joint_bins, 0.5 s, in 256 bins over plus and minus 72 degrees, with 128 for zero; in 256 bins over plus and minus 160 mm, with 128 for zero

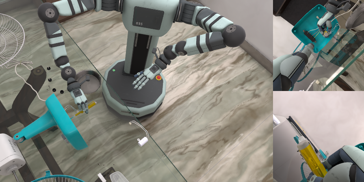R joints 102 55 30 99 -34 5 -90, 577 -219 58, 50 33 -80, 65 47 60, 0, tips 14 36 103, 15 42 104, 5 39 51, -9 36 47. L joints 121 33 44 144 15 49 -49, 386 35 102, 23 -18 -96, -74 60 -29, 25, tips 47 -87 62, 23 -122 80, 4 -126 89, -15 -121 82. Torso joints 637. Camera 1059 -28 1133, -51 3 -86, -13 99 11

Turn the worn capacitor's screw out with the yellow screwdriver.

153 113 121 129 174 122 148 0 128 128 128 128 128 128 128 128 128 128 128 128 128 128 128 128 128 128 128 81 128 128 128 128 128 128 128 128 128 128 128 128 128
